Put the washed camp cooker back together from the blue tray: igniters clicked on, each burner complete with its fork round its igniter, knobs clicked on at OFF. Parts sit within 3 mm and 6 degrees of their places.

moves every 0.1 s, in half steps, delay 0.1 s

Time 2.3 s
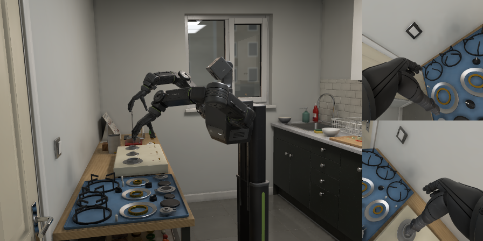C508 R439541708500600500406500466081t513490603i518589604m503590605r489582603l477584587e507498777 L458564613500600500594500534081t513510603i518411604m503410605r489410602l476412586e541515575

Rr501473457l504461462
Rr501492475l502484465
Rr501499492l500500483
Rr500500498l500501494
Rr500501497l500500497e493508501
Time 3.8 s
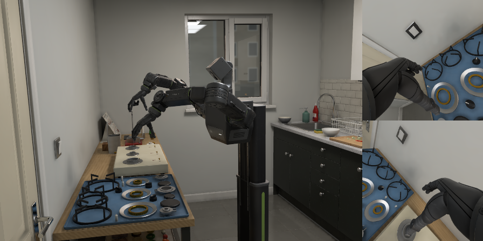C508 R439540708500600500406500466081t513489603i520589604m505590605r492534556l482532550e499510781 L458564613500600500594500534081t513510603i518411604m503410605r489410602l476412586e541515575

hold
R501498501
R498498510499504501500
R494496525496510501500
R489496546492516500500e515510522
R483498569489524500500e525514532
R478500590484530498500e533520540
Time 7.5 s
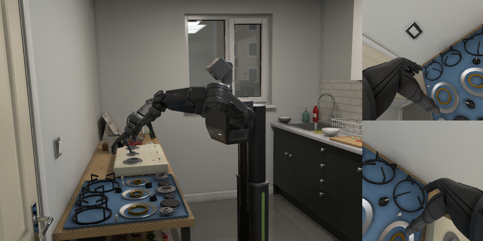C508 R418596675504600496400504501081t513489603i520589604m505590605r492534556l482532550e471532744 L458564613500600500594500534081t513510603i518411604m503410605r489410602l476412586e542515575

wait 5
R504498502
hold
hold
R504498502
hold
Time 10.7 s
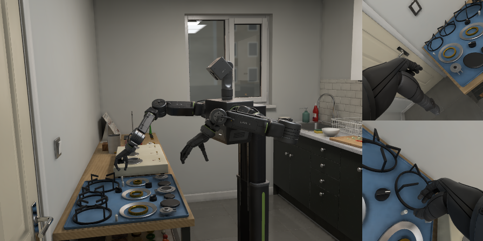C508 R416622676500600500400500502022t513522605i520557605m505556605r492534556l482532550e469542737 L516581560500600500599500510081t513510603i518411604m503410605r489410602l476412586e611554562

R503532503 L504516502
L503508503
hold
hold
hold
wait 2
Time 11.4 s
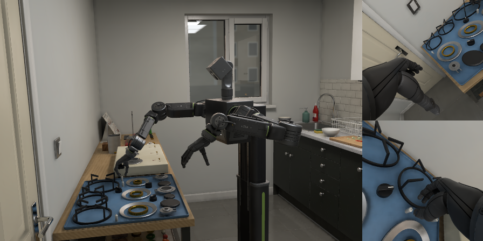C508 R416628676500600500400500502022t513522605i520557605m505556605r492534556l482532550e469546735 L516584559500600500600500509081t513510603i518411604m503410605r489410602l476412586e613556563

R501498504 L503496506
R500498506
hold
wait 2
R500514503
R500530503e501530499
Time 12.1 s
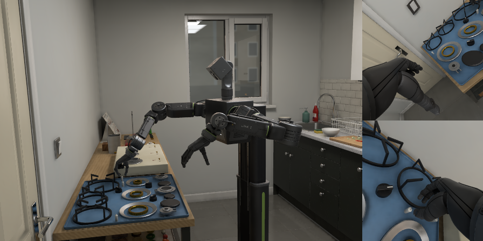C508 R416628676500600500400500502022t513522605i520557605m505556605r492534556l482532550e469546736 L516584560500600500600500509081t513510603i518411604m503410605r489410602l476412586e613556563

R500550503e503548497
R500558503
R500556503499500501500
R501544504
R503526503 L503498503
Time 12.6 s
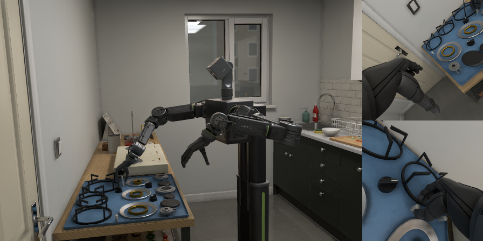C508 R416638676500600500400500502022t513522605i520557605m505556605r492534556l482532550e469554734 L516584560500600500600500509081t513510603i518411604m503410605r489410602l476412586e613556563

R503512503
hold
Rt500504500i500497500m500497500
Rt500506500i500494500m500495500
Rm500495500
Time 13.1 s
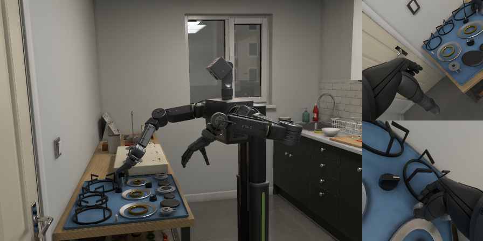C508 R416641676500600500400500502019t513524605i520556606m505555605r492534556l482532550e470557734 L516584560500600500600500509081t513510603i518411604m503410605r489410602l476412586e613556563

Rt500505500i500494500m500495500
Rt500505500i500494500m500495500
Rt500505500i500494500m500495500
Rt500500499i500494500
Rt500503499i500498499m500498499
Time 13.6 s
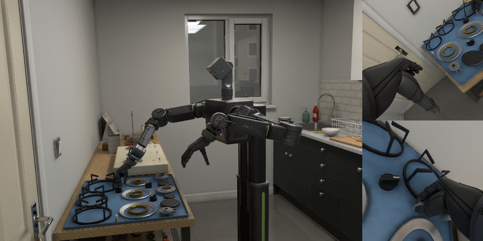C508 R416641676500600500400500502006t513529605i520547606m505548606r492534556l482532550e470557734 L516584560500600500600500509081t513510603i518411604m503410605r489410602l476412586e613556563

Rt501509497i499497498m500497498r500500498l500501499
Rt501513496i499497498m500496498l500500498
Rm500496498r500500497
Rt501510497l501500498
Ri499495498r500500498l501500498
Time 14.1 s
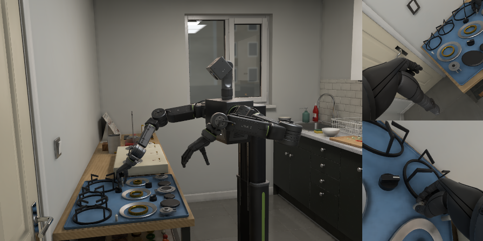C508 R416641676500600500400500502004t513531604i520547606m505548606r492534554l482533548e470557734 L516584560500600500600500509081t513510603i518411604m503410605r489410602l476412586e613556563

Rr500500498
Rt500509497r500500498l500500498
hold
Ri499496499m499495498r500500498l500500498
R501490501
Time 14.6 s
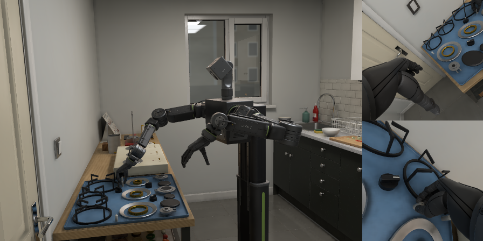C508 R416641676500600500400500502004t513530604i520546605m505548606r492534551l482533546e470557734 L516584560500600500600500509081t513510603i518411604m503410605r489410602l476412586e613556563

R501472501
R501446507500498500500t501509497r500501498l500501499
R502418517500494500500
R502402540500488500500e500436561
R503398567500484500500e510428582
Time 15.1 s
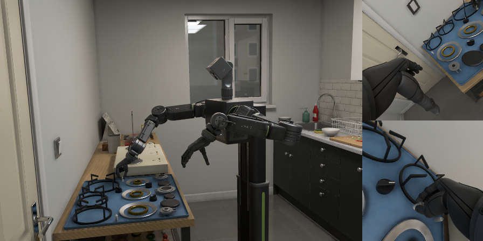C508 R416632677499600500400499500004t513531604i520547606m505548606r492534548l482534544e469553737 L516584560500600500600500509081t513510603i518411604m503410605r489410602l476412586e613556563

R505408592500480500500
R506426613500478500500i499495498r500501499l500501499
R507444626499478499500
R507460635500476497500e554492628
R507472637500476497500e563502623
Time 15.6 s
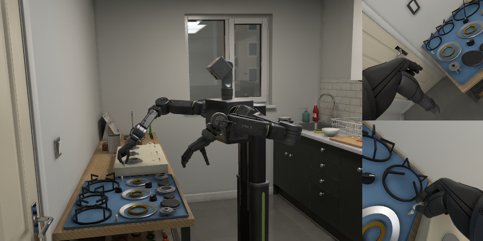C508 R416616697499600499401499486004t513531604i520546605m505548606r492535548l482535543e474541758 L516584560500600500600500509081t513510603i518411604m503410605r489410602l476412586e613556563

R506480639500474500500r499501499
R506488639500474500500
R507492640500472500500e577520598
R507496640500472500500
R506498642500472500500
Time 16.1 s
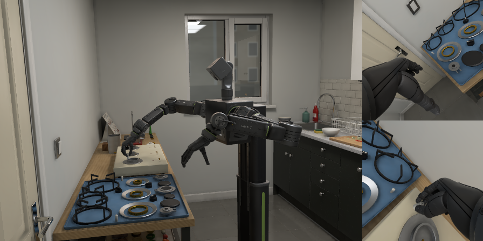C508 R417612725500600499405500468004t513531604i520546605m505548606r491536547l482535543e488542782 L516584560500600500600500509081t513510603i518411604m503410605r489410602l476412586e613557563

R506498642500474500500
R506498639500474500500
R506498639501474501500
R506500639501474501500
R506500639501476501500
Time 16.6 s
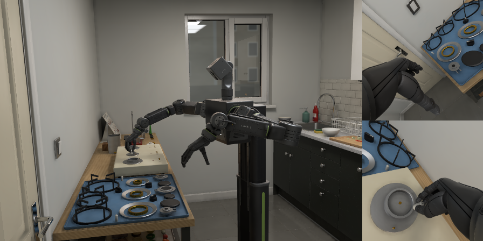C508 R418612754500600499413500451004t513531604i520546605m505548606r491536547l482535543e502547795 L516584560500600500600500509081t513510603i518411604m503410605r489410602l476412586e613556563

R506498636500478500500
R507500626500480500500
R506500610500484500500
R505506586501488501500
R503512561501492501500
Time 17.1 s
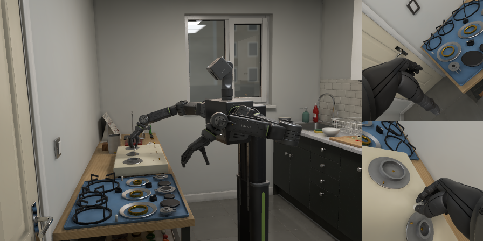C508 R419613780500600499420500439004t513531604i520546605m505548606r491536547l482535543e507549798 L516584560500600500600500509081t513510603i518411604m503410605r489410602l476412586e613556563

R502514537
hold
hold
hold
hold
R503498500
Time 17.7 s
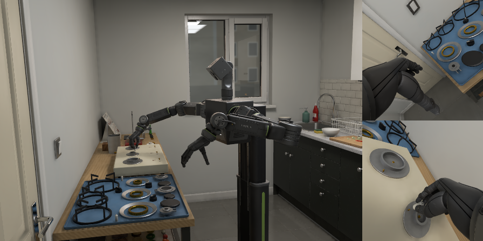C508 R419615786500600500422500437004t513531604i520546605m505548606r491536547l482535543e506549798 L516584560500600500600500509081t513510603i518411604m503410605r489410602l476412586e613556563

hold
R504498499
Rt500509497m500494497
R503498497
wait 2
R504502499500498500500
R507504499
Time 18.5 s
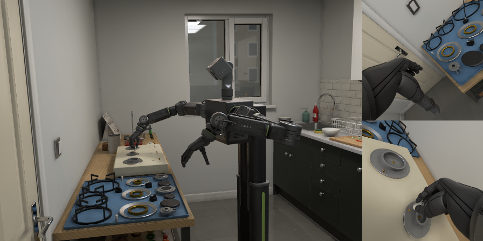C508 R419615786500600500422500437004t513530604i520546605m505548605r491536547l482535543e506549798 L516584560500600500600500509081t513510603i518411604m503410605r489410602l476412586e613556563

R508508500
R507510502
R504512502
R503512500
R501512499
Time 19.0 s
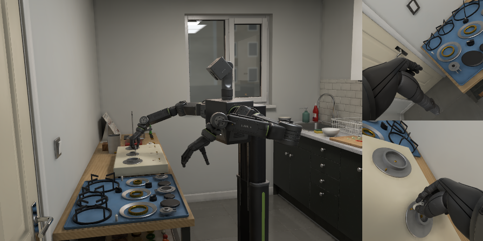C508 R420617786500600500423500437004t513530604i520546605m505548605r491536547l482535543e506550798 L516584560500600500600500509081t513510603i518411604m503410605r489410602l476412586e613556563

R503512500
R503512500
R503514500501500501500
R503514500
R503514500
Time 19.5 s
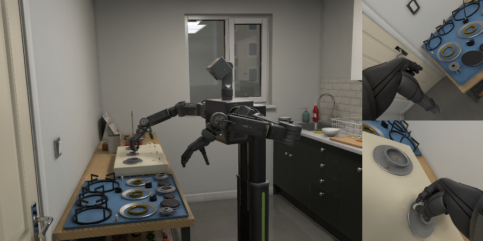C508 R420619786500600500423500437004t513530604i520546605m505548605r491536547l482535543e505550798 L516584560500600500600500509081t513510603i518411604m503410605r489410602l476412586e613556563

R503512500
R501512499
R501510499
hold
Rm500496498
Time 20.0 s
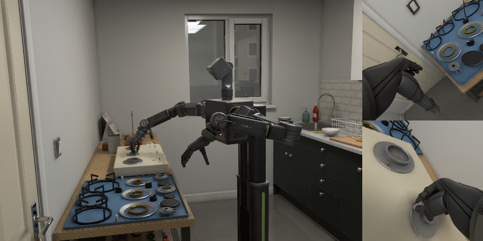C508 R420622786499600500423500437004t513530604i520546605m505547605r491536547l482535543e505551797 L516584560500600500600500509081t513510603i518411604m503410605r489410602l476412586e613556563

hold
R500500500
hold
hold
hold
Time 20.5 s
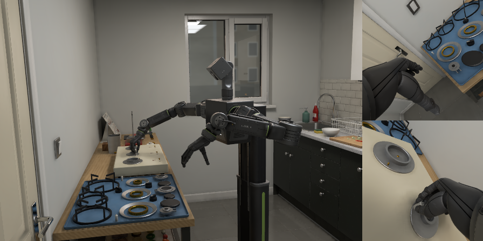C508 R420622786499600500423500437004t513530604i520546605m505547605r491536547l482535543e504551797 L516584560500600500600500509081t513510603i518411604m503410605r489410602l476412586e612556563

R503500500
hold
hold
R503502500t501515495i498493497m500494497
R501506499t501518493i498492496m500492496
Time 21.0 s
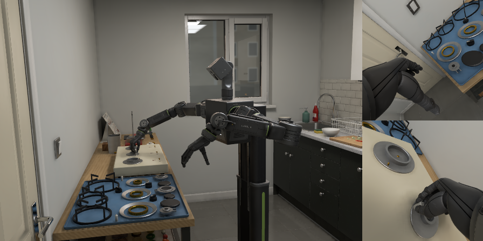C508 R420622786499600500423500437004t513530604i520546605m505547605r491536547l482535543e505551797 L516584560500600500600500509081t513510603i518411604m503410605r489410602l476412586e612556563

R501510499i498492497
R501512499
R501514499
R501516499
R500518500
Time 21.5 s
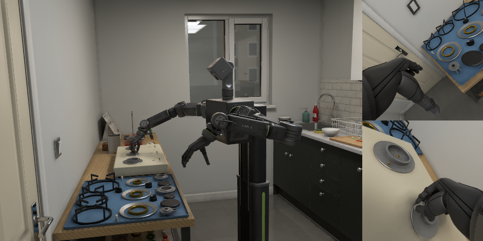C508 R420623786499600500422499437002t512531604i520544605m505548604r491536547l482535543e504551797 L517584560499600500600501509081t513510603i518411604m503410605r489410602l476412586e612556563

R500518500
hold
hold
R500518500
R500520500t503520492m500491497
R501522501t503521492i498493497
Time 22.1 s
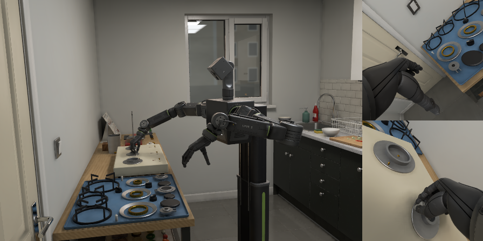C508 R420623786499600500422499437002t512531604i520543604m505548604r491536547l482535543e504551796 L517584560499600500600501509081t513510603i518411604m503410605r489410602l476412586e612556563

hold
R500524500m499490496
hold
hold
R499520501
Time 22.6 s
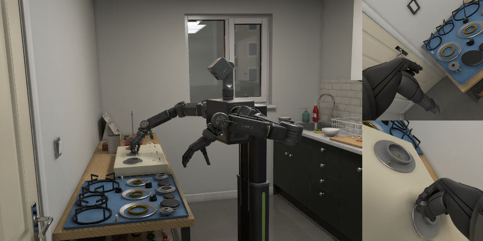C508 R420624786499600500422499437001t512531604i519542604m504548604r491536547l482535543e504552796 L517584560499600500600501509081t513510603i518411604m503410605r489410602l476412586e612556563

hold
hold
R499520501t503524489i498493496m501489495
R499522501t503525488i498492496m500488495
R499524501
R499524501
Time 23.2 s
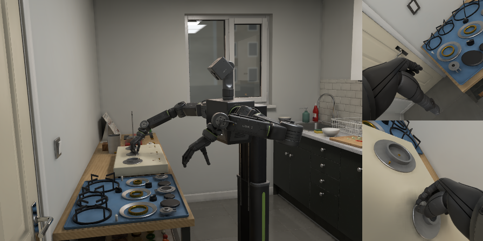C508 R420624786499600500422499437001t512531604i519541603m505548604r491536547l482535543e504552796 L517584560499600500600501509081t513510603i518411604m503410605r489410602l476412586e612556563

R497524500
hold
hold
hold
R499510499t502512495i500499499m502493497
R501502499t501500500i500500501m500499500
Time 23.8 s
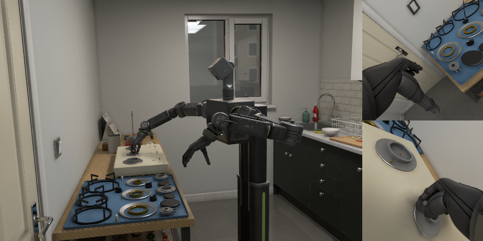C508 R421625786498600500422499437000t512533603i518537601m502548604r491536547l482535543e504552796 L517584560499600500600501509081t513510603i518411604m503410605r489410602l476412586e612556563

R501500499t501499500i500501500m500501500
Rt501499500i500502500m499501500
Rt500499500i500504501m500502500
R503496500t500499499i501505501m499503500
R501490501t500494500i502516503m501508500r500499503l500500502
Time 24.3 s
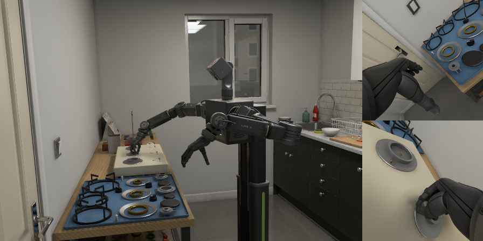C508 R421625786499600500423500437001t512530604i518537601m501550605r491536547l482535543e505552797 L516584560500600500600500509081t513510603i518411604m503410605r489410602l476412586e612556563

R501480501t501494501i502521504m503509501l500499503
R500460500t501494501i502522503m503505500r500499506l500498505
R502440493500502500500i501510502m503501500r500499504
R499432459500506500500i500501501r500500503l500500502
R495436422500512500500t500499500i500496500m501499500r500500502l501500501
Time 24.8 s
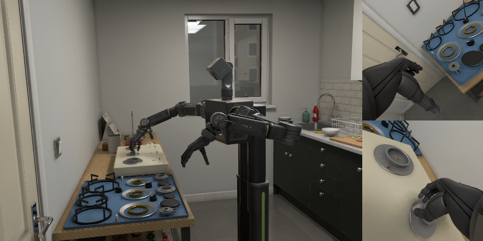C508 R420618785499600500422500437023t513523604i520561605m504558605r491534553l481533548e506550798 L516584560500600500600500509081t513510603i518411604m503410605r489410602l476412586e613556563

R490454385500518500500l501500501
R486474367500522500500i500498500r500500502
R483488355500524500500l500500501
R483496353499526501500l500500501e453488471
R486498353499528501500r500499501e443486463
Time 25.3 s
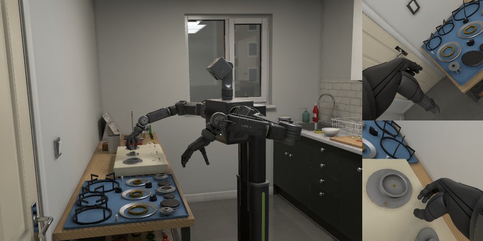C508 R418611762500600501415501448022t513523604i520557605m505557605r491534555l482533549e506549798 L516584560500600500600500509081t513510603i518411604m503410605r489410602l476412586e612556563

R486498353499528501500e436486451
R486500355499530501500e428488439
R485500354499530501500e425486431
R483506355499530501500
R485514357499528501500
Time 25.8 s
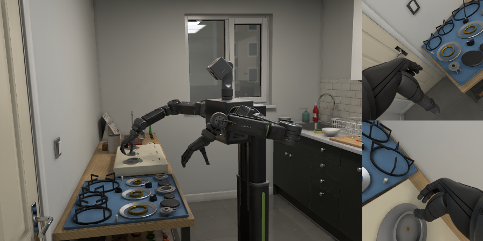C508 R414612731500600501406500466022t513522604i520556605m505557605r491533556l482533550e493546788 L516584560500600500600500509081t513510603i518411604m503410605r489410602l476412586e613556563

R486530361499526501500
R487546371499524501500
R491562395499520501500
R495570422499516501500
R498564455499512501500
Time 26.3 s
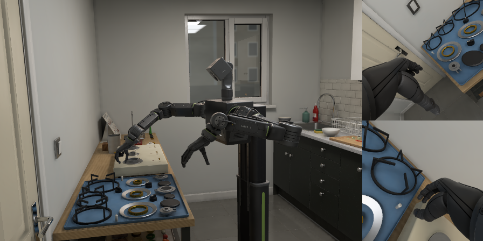C508 R411620705500600501402500482022t513522604i520556605m505557605r491533556l482533550e478548768 L516584560500600500600500509081t513510603i518411604m503410605r489410602l476412586e613557563

R500552477499508501500
R502532493
hold
hold
R501500501
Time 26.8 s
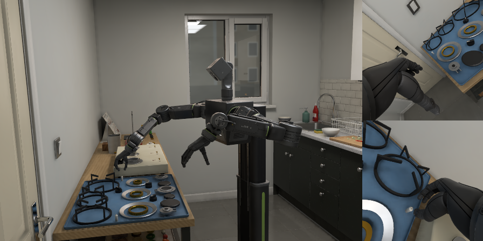C508 R411628701500600500401500487022t513522604i520556605m505557605r491533556l482533550e475554761 L516584560500600500600500509081t513510603i518411604m503410605r489410602l476412586e613557563

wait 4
R501498504
hold
hold
hold
R500514503499504499500e495500486
R497530503499508499500e495510483
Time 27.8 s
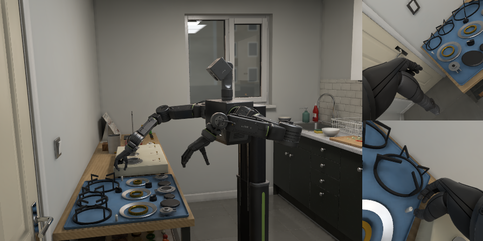C508 R411628701500600500401500487022t513522604i520556605m505557605r491533556l482533550e475554761 L516584560500600500600500509081t513510603i518411604m503410605r489410602l476412586e613557563

R497550503499508499500
R500560503500506500500
R501556501
R503544503
R503526503
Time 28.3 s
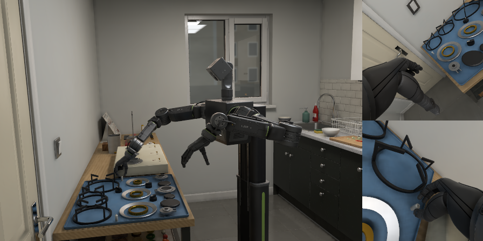C508 R410638701500600500400500491022t513522604i520556605m505557605r491533556l482533550e474558757 L516584560500600500600500509081t513510603i518411604m503410605r489410602l476412586e613557563

R501512501
hold
Rt500502500i500497500m500498500
Rt500504500i500495500m500496500
Ri500495500m500496500
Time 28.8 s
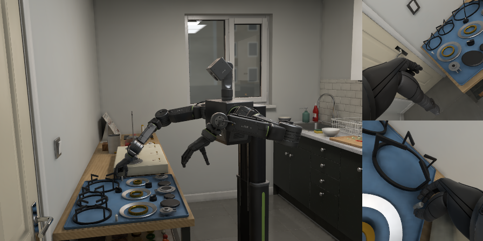C508 R410641701500600500400500491020t513523604i520555605m505556605r491533556l482533550e474560756 L516584560500600500600500509081t513510603i518411604m503410605r489410602l476412586e613557563

Rt500504500i500494500m500496500
Rt500503500i500494500m500496500
Rt500503500i500494500m500496500
Rt500503500i500494500m500496500
Rt500504500i500494499m500496500
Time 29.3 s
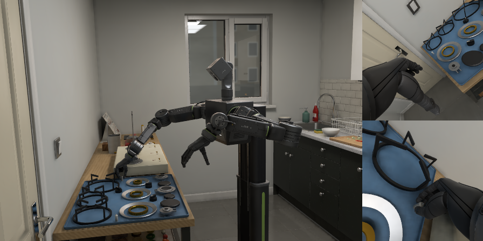C508 R410641701500600500400500491008t513528604i520547606m505550605r491533556l482533550e474560756 L516584560500600500600500509081t513510603i518411604m503410605r489410602l476412586e613557563

Rt500499500m500495500
Rt500503499i499498499m500499499
Rt501509497i498497499m500498498r500500498l500500499
Rt501512496l501500498
Rt501510497i499496499m500497499r500500497
